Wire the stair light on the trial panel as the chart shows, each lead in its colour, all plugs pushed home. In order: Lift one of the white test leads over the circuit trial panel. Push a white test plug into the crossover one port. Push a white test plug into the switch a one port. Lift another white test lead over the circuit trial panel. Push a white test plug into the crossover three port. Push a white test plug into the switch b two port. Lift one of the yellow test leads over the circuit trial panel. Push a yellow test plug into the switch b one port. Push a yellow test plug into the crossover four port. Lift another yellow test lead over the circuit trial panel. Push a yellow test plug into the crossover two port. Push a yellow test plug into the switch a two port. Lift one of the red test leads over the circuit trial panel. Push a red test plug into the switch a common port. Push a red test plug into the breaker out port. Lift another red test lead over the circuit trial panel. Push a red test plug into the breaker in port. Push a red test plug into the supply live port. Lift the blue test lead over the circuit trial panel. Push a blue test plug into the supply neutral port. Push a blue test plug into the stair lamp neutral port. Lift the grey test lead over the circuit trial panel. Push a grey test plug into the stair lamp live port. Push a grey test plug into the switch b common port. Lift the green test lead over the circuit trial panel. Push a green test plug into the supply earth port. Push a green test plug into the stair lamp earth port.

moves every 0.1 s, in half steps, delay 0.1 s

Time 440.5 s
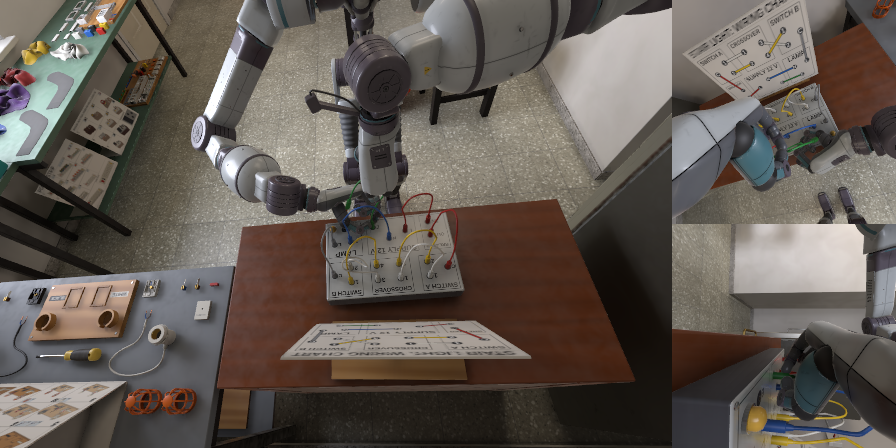C560 R494682345562554443574483565000t522543632i529568636m509556579e367672435 L495633347489587548482451585000t523451634i528436636m509444578e605569384

R496498502t500499500i500501500
R482488516i500501500
R465476531t500499500
R447458543498500502500t500497500i499503499 L494500504
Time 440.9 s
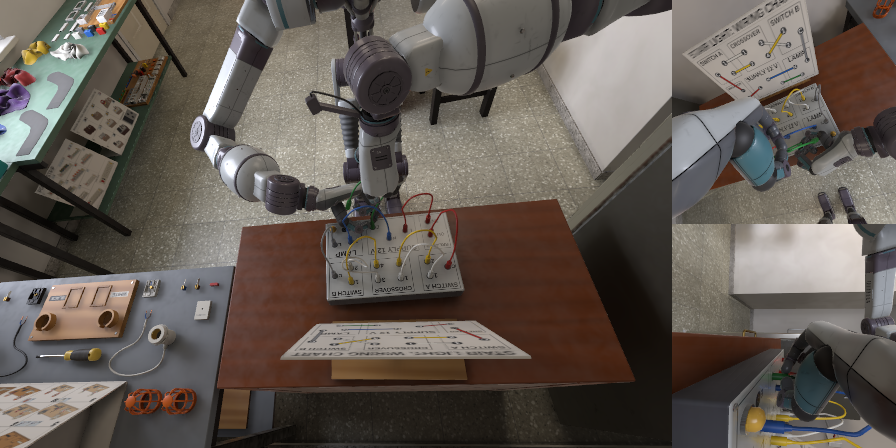C560 R493681346562554443574483565000t521542632i528569636m509556579e365672436 L495633347489587548482450585000t523451634i528436636m509444578e605569384

R439444545498500506500t501493500i499509499m500499506e435442537 L490500506
R435432533494498516500t502490502i498512499m500500507e436424517 L484500510
R438424515489498524500t502489502i498512500m500500507e446418495 L480502510
R442424501485498530500t501489501i498511500m500500507e456420483 L474504511
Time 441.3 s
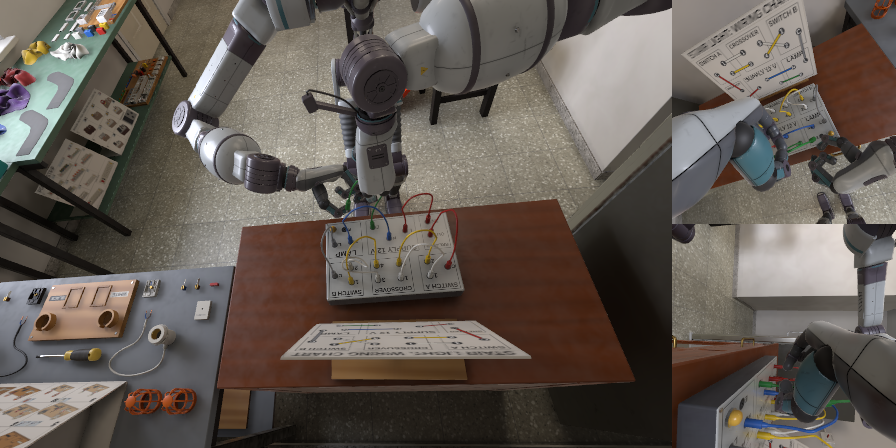C560 R481670354559556442575488565010t522536633i527578635m509555584e353660443 L493633348489587548482451585000t523451634i528436636m509444578e604569383

R444426495485498534500t500490503i498510500m500499506 L470502513
R442424495485496534500t500494501i499507500m500499505 L472500513
R444428495485498534500t501498499 L476502513
R456442497489498528500t501501498 L482502510
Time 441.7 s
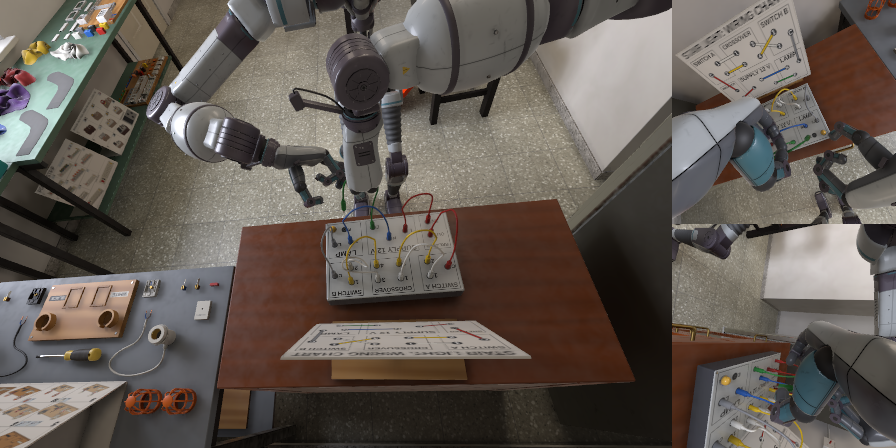C560 R468655354547561436574512566029t523523636i525591635m509555592e345644439 L487633351489587548482450585000t523451634i528436636m509444578e599568381

R470460497494500520500 L488500506
R486480498496500510500t500501499 L494500502
hold
hold
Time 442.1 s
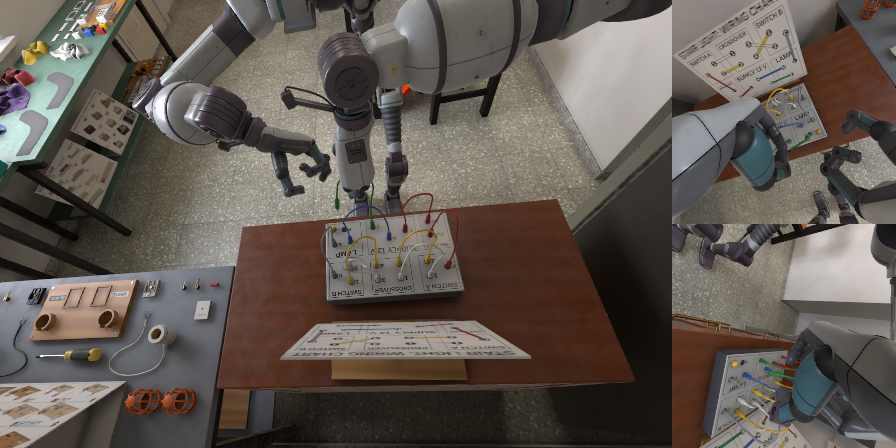C560 R461646353538563432571527565028t524524633i525592635m509554593e343637436 L484634352489587548482451585000t523451634i528436636m509444578e597568380

hold
R498500500
hold
hold
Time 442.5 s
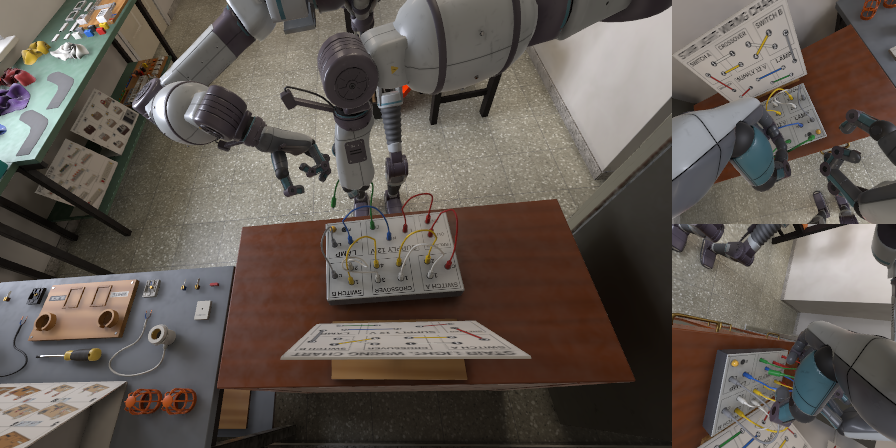C560 R461646353538563432571528565028t524524633i525592635m509554593e343637436 L484634352489587548482450585000t523451634i528436636m509444578e597568380

hold
hold
hold
R504504500
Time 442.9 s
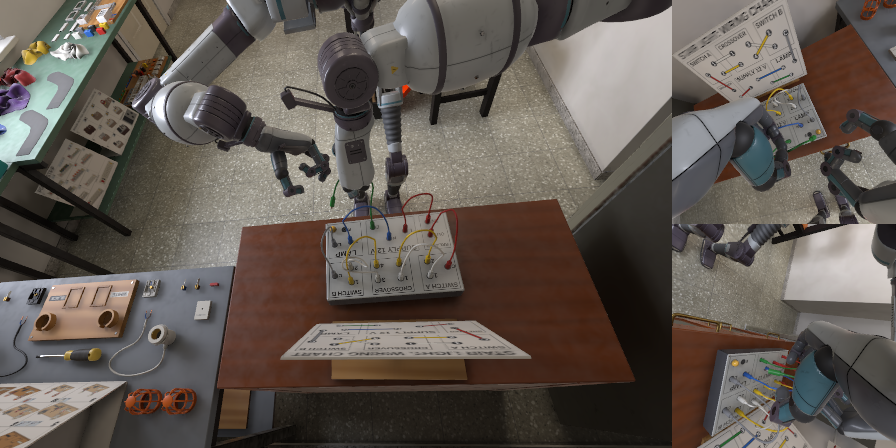C560 R461646353538563432571528565028t524524633i525592635m509554593e343637437 L484634352489587548482450585000t523451634i528436636m509444578e597568380

R524526497498498496500t500503500i500496500
R544548491496498492500t500504500i501495500
R557552475496498492500t500505500i501495500
R555536465498498494500t500504500i501495500
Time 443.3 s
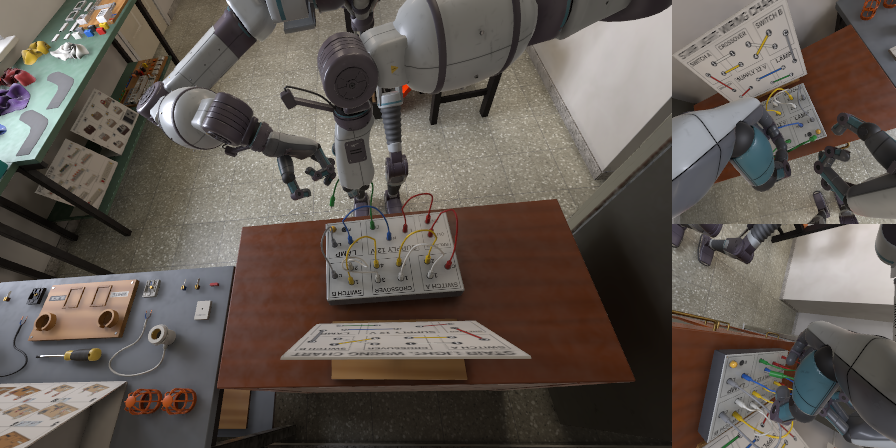C560 R466650352540561432571526566024t524527633i525588635m509554593e345641436 L484634352489587548482451585000t523451634i528436636m509444578e597568380

R537518473i500495500
Rt500502500i500495500
R500500500t500502500i500495500
Rt500503500i501495500
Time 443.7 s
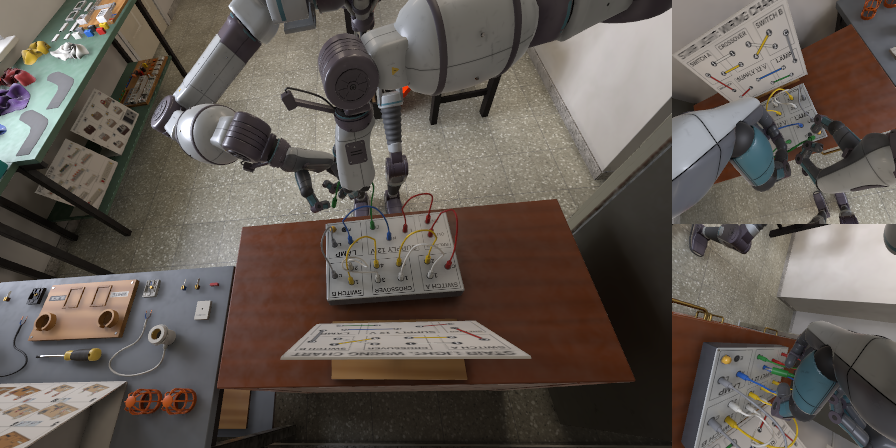C560 R474655347543560432571525566017t524531633i526582635m509554593e351648430 L484634352489587548482450585000t523451634i528436636m509444578e597568380

Rt500504500i501495500
Rt500504500i501495500
Rt500504500i500495500
Rt500503500i500495500
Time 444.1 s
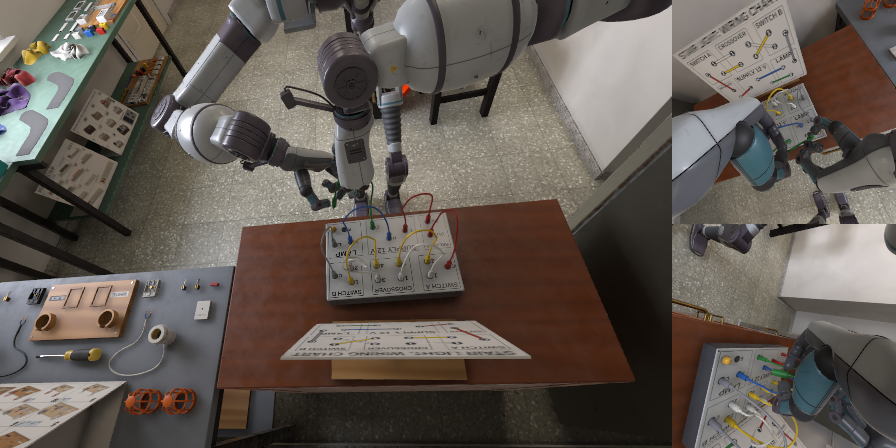C560 R473655347543559432571525566010t524535633i527576635m509554593e351648430 L484634352489587548482451585000t523451634i528436636m509444578e597568380

Rt500503500i501495500
Rt500503500i501495500
Rt500504500i501495500
Rt500505500i500495500
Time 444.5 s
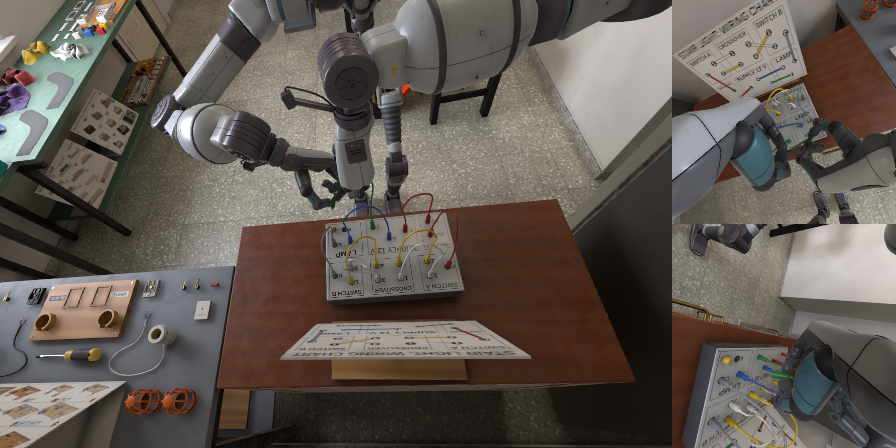C560 R473655347543559432571525566003t524539633i528570635m509554593e351648430 L484634352489587548482450585000t523451634i528436636m509444578e597568380

Rt500503498i500498498m500500499
Rt501509495i501492494m500500497
Rt502515492i503487491m500499496
Rt502517492i503485491m500500496
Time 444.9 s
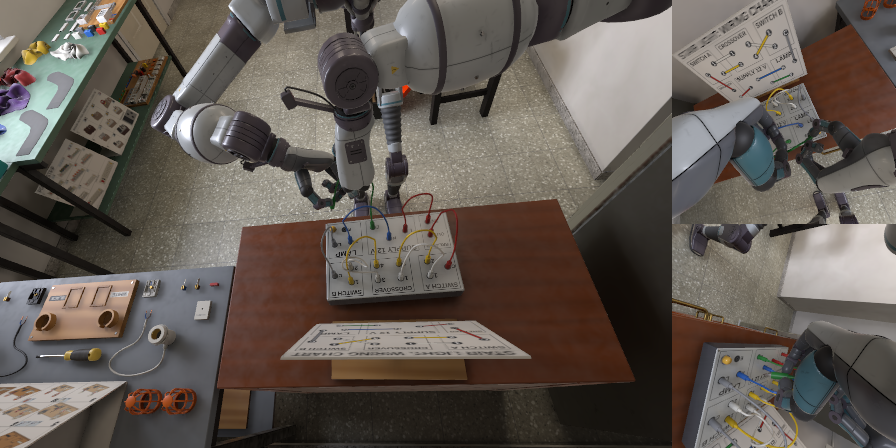C560 R473655347543559432571525566000t524541633i528568635m509554592e351648430 L484634352489587548482450585000t523451634i528436636m509444578e597568380

Ri503485492m500500496
Rm500500496
Rm500500496
Rm500500496
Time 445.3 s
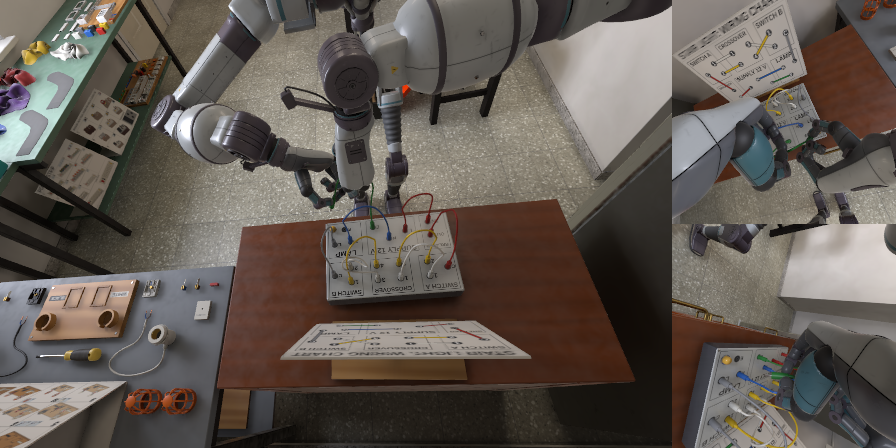C560 R473655347543559432571525566000t523542633i528566634m509554586e351648430 L484634352489587548482450585000t523451634i528436636m509444578e597568380

Lt502491495m500501501
Rm500500496 Lt502496496i501503497m500502503
L500502500t501504498i499493499m500501504
Lt501511501i499487500m500503510
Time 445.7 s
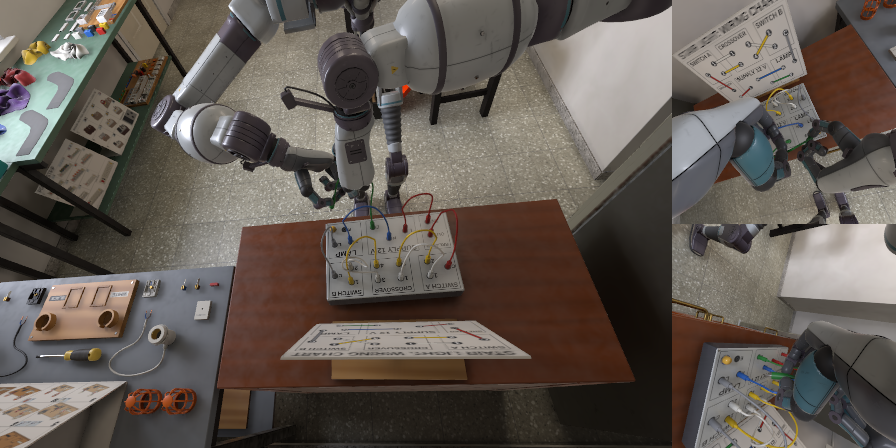C560 R473655347543559432571525566000t523542633i528566634m509554582e351648430 L484634352489587548482450585000t523451634i528436636m509445579e597568380

Rm500502498 Lt501511500i498486501m500502510
Lt500507500i499492501m500499508
Lm500498505
hold
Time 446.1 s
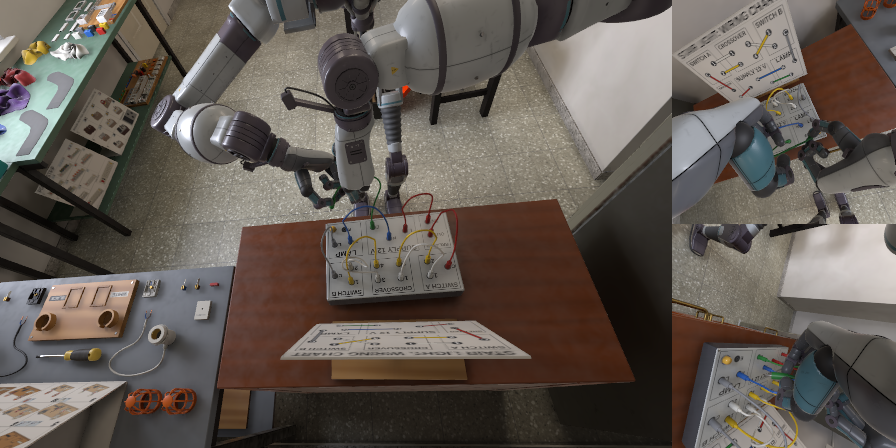C560 R473655347543559432571525566000t523542633i528566634m509556579e351648430 L484634352489587548482450585006t524461633i526422635m509447590e597569380

hold
hold
R500502500500500498500 L500498500
R500508498502500492500 L500480500
R502516496506500486500 L502458500
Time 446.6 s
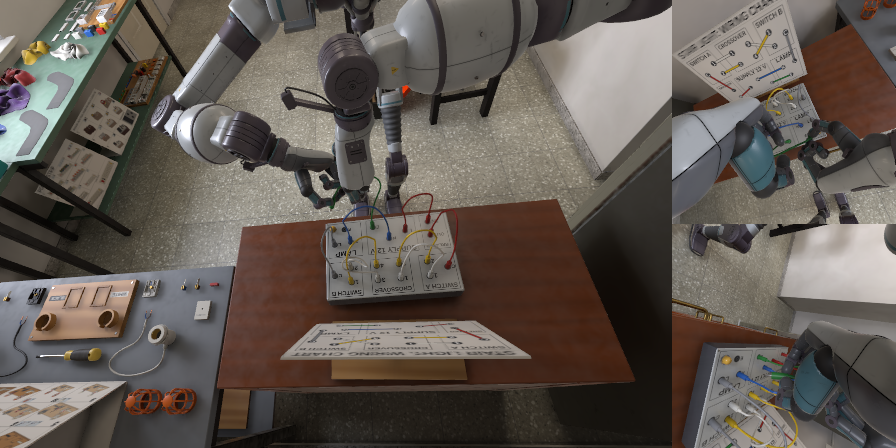C560 R473656347543559432571525566000t523542633i528566634m509556578e351648430 L484634352489587548482450585007t524462633i526422636m509446593e597569380

R502524494510500478500 L518440500
R504530494513502470500e501528532 L540440501e534470523
R504534492513502468500 L566454501e555478533
R504534492513500468500 L582472502e569494538
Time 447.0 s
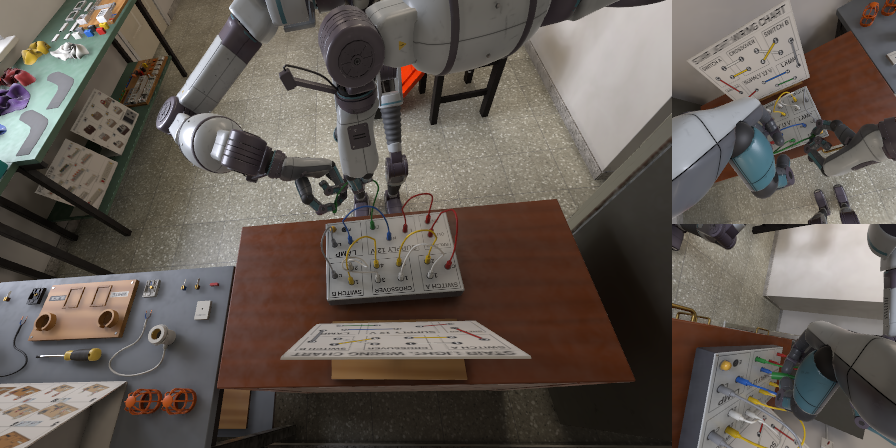C560 R474660346551557436574509567000t523542633i528566634m509556578e351652435 L488623352489587548482451585007t524462633i526422636m509446593e600564383

R504538492515500468500 L590484502e571502540
R504538490513502470500 L586484500
R502546492508502478500 L568486500
R502550496504500486500 L546492501
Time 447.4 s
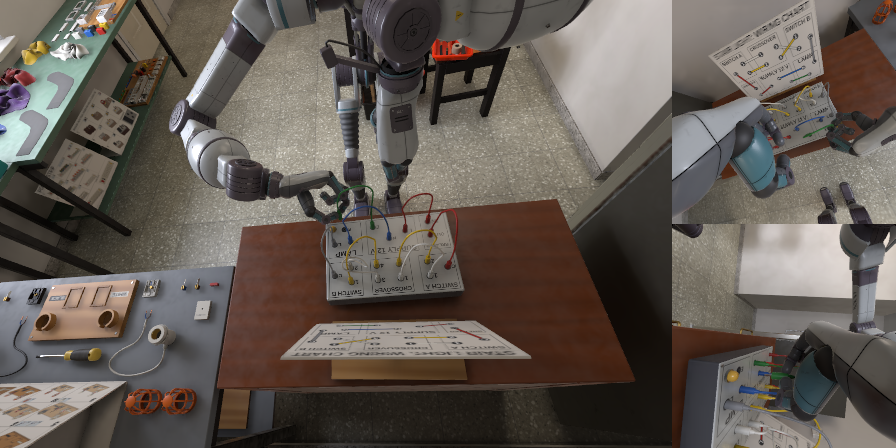C560 R475667345563551441574486566000t523542633i528566634m509556578e354662441 L505618353488587548482451585007t524462633i526422636m509446593e615563391

R500540498502500494500 L522496500
R500530500 L508500500
R500516500 L500500500
R500506500
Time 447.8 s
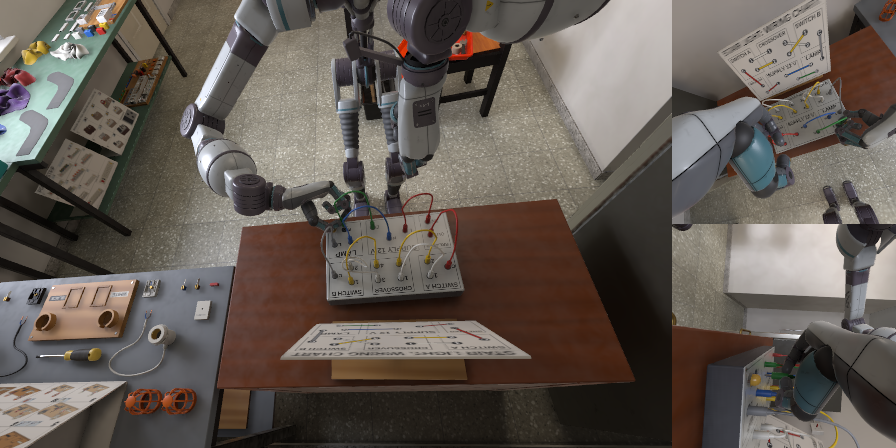C560 R476675344566548442573480566000t523542633i528566634m509556578e357668445 L512617353489587548482451585007t524462633i526422636m509446593e620564395

hold
hold
R500504502
R498506502
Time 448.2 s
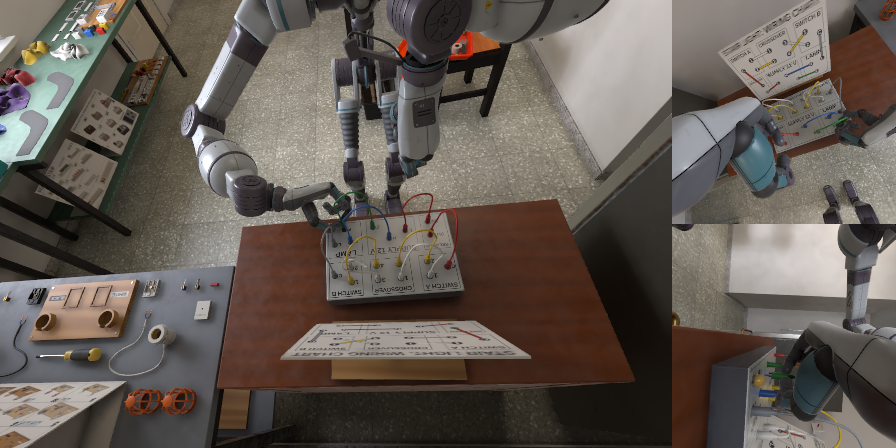C560 R476676344565548442573480566000t523542633i528566634m509556578e358668445 L512617353489587548482451585007t524462633i526422636m509446593e620564395

R498510500
R498512500
R500512500e498500502
R500510500
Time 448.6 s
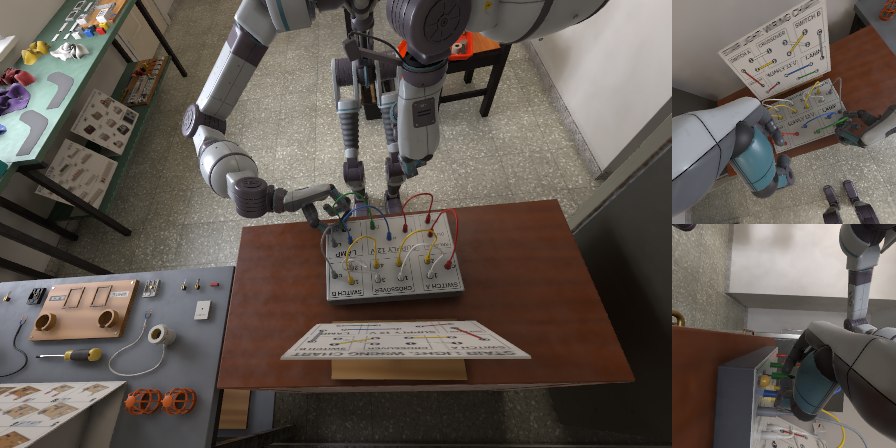C560 R475678345565548442573480566000t523542633i528566634m509556578e358669446 L512617353489587548482451585007t524462633i526422636m509446593e620564395

hold
hold
hold
hold
R500510500500500496500
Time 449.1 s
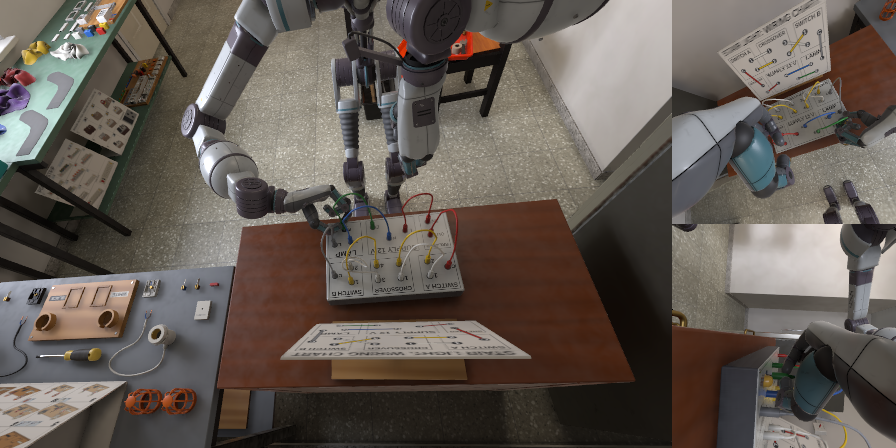C560 R475679345565548442573480566000t523542633i528566634m509556578e358668446 L512617353489587548482451585007t524462633i526422636m509446593e620564394

R498516502500502492500
R498522500500506492500
R498520498502512494500
R500522498504522496500
